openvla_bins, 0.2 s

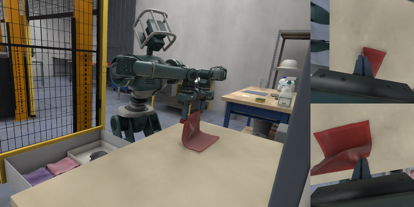R 147 66 968, -7 97 23, -60 14 -79, 3. L 261 41 1119, -8 97 24, 80 20 -56, 3. Base. Camera 568, 8 -97 -24

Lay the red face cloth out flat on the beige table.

118 137 137 128 128 128 0 118 137 137 128 128 128 0 128 128 128
